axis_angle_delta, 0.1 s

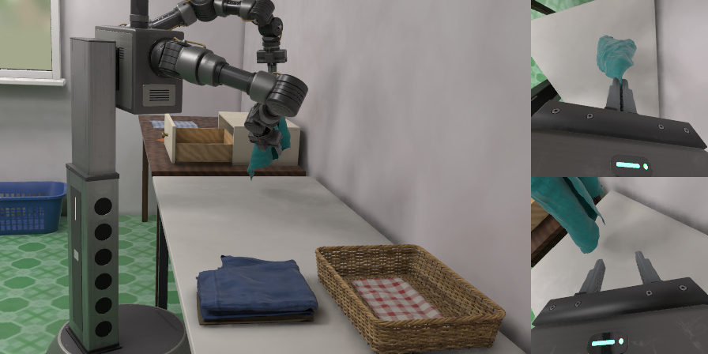R 484 -218 213, 65 42 -63, 52 -85 -5, 54. L 591 -51 448, 13 0 -99, 65 -75 9, 2. Base. Camera -822 -2004 666, 57 79 -24, 82 -57 6

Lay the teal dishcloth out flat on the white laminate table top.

right position: -0.1 0.3 -0.2; rotation: -0.12 -0.73 0.67 3.0; gripper: 5.7
left position: 0.2 -0.1 0.1; rotation: -0.12 -0.02 0.99 5.5; gripper: 0.3
base: 0.0 0.0 0.0
